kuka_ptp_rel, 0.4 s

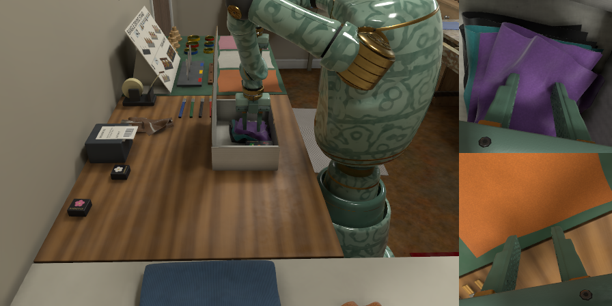R joints 94 77 -91 119 116 -102 -15, 418 -368 112, 0 -1 -100, -100 1 0, 35. L joints 125 -11 -140 110 114 -39 34, 365 2 24, 0 1 -100, -98 -21 0, 36. Torso joints 266. Base. Camera 224 1051 648, 17 -81 -57, -98 -20 0

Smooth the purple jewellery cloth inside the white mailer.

R: PTP_REL {A1 -0.22, A2 -0.05, A3 -0.09, A4 -0.09, A5 -0.26, A6 0.26, A7 -0.14}
L: PTP_REL {A1 -2.74, A2 2.88, A3 1.58, A4 -1.55, A5 -0.88, A6 -4.03, A7 -0.15}
SET_torso({t1 1.4})
